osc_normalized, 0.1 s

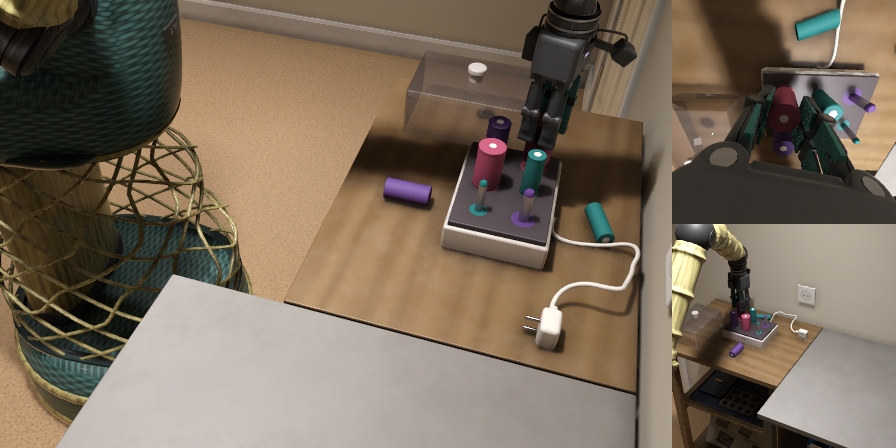R 815 -177 124, -1 0 -100, -37 -93 1, 34. Camera 685 -1052 700, -13 72 -68, 98 20 2

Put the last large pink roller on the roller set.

[-0.001, 0.000, -0.026, 0.000, 0.000, 0.000, 0.48]
